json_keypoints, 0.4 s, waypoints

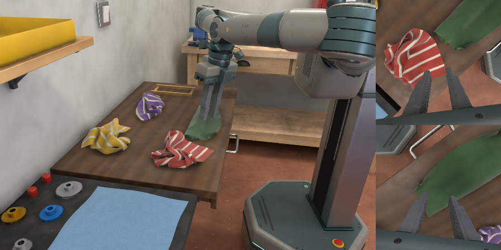R 490 45 893, 14 -4 -99, 82 57 9, 42. L 525 311 938, 15 -4 -99, -75 -66 -8, 30. Base. Camera 594 1177 1333, -1 -89 -45, -100 1 1
{"right": {"points": [473.3, 49.1, 1011.2, 465.1, 27.1, 889.6, 515.3, 62.3, 895.4]}, "left": {"points": [507.8, 316.1, 1056.7, 506.7, 294.8, 936.0, 543.9, 327.6, 940.1]}, "base": [0.0, 0.0, 0.000]}

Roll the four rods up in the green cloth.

{"right": {"points": [502.4, 72.5, 1011.4, 477.8, 60.7, 889.7, 543.3, 80.8, 893.8]}, "left": {"points": [526.3, 328.7, 1067.9, 514.2, 315.2, 946.7, 559.1, 336.4, 950.0]}}
